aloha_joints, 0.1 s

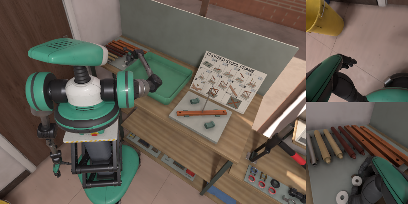R joints 57 35 -41 71 63 -53 25, 675 -183 859, 0 46 -89, 100 1 0, 21, tips 17 22 106, 17 72 107, 6 43 74, -10 40 66, -22 39 60. L joints -7 10 4 21 13 -19 96, -5 334 321, 5 -47 -88, 40 -80 45, 96, tips 15 12 123, 21 -106 124, 4 -106 125, -13 -107 122, -28 -104 102. Torso joints 233. Base. Camera -633 -241 1829, 65 -10 -75, -9 -99 6
[-0.116, 0.174, 0.078, 0.362, 0.223, -0.324, 1.679, 1.00, 0.015, 0.012, 0.123, 0.021, -0.106, 0.124, 0.004, -0.106, 0.125, -0.013, -0.107, 0.122, -0.028, -0.104, 0.102, 0.995, 0.607, -0.724, 1.232, 1.099, -0.934, 0.431, 0.22, 0.017, 0.022, 0.106, 0.017, 0.072, 0.107, 0.006, 0.043, 0.074, -0.010, 0.040, 0.066, -0.022, 0.039, 0.060, 0.233, 0.000, 0.000, 0.000]

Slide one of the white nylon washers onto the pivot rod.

[-0.116, 0.174, 0.078, 0.362, 0.223, -0.324, 1.679, 1.00, 0.015, 0.012, 0.123, 0.021, -0.106, 0.124, 0.004, -0.106, 0.125, -0.013, -0.107, 0.122, -0.028, -0.104, 0.102, 0.995, 0.607, -0.724, 1.232, 1.099, -0.934, 0.431, 0.14, 0.017, 0.027, 0.106, 0.017, 0.067, 0.107, 0.006, 0.043, 0.074, -0.010, 0.040, 0.066, -0.021, 0.039, 0.060, 0.233, 0.000, 0.000, 0.000]
